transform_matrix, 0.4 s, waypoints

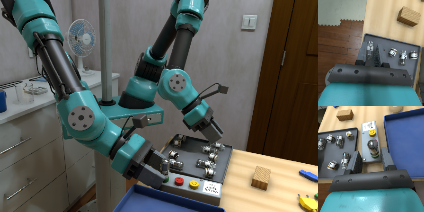R 745 -88 923, 64 65 -41, 72 -70 0, 49. L 659 134 938, 51 49 -71, 69 -72 0, 22. Camera 1161 -317 1253, -84 43 -34, 45 89 4
right matrix: 0.283 0.716 0.639 0.745 0.296 -0.699 0.651 -0.088 0.912 0.004 -0.410 0.923; gripper: 0.049
left matrix: 0.511 0.690 0.513 0.659 0.486 -0.724 0.490 0.134 0.709 -0.001 -0.705 0.938; gripper: 0.022

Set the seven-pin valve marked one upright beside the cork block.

right matrix: 0.284 0.715 0.639 0.745 0.295 -0.699 0.651 -0.088 0.912 0.004 -0.409 0.923; gripper: 0.039
left matrix: 0.511 0.690 0.513 0.659 0.487 -0.724 0.488 0.133 0.708 0.000 -0.706 0.921
